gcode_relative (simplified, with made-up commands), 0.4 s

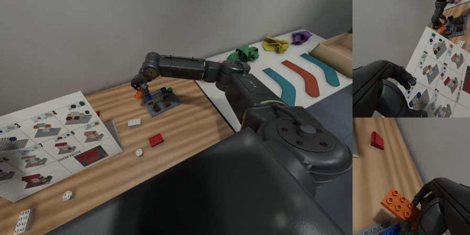R 577 -56 95, 0 0 -100, 77 64 0, 17, tips 14 18 91, 14 58 92, 5 37 53, -8 35 47, -18 35 43. L 381 383 316, 0 0 -100, -83 56 0, 44, tips 13 -11 104, 20 -67 105, 5 -68 106, -9 -34 55, -18 -33 50. Base. Camera 113 -29 559, 45 -23 -86, -45 -90 0

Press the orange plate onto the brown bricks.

T1 G91 G1 X-37.0 Y-40.9 Z-6.8 A-0.1 B-0.3 C-15.1 S1.3
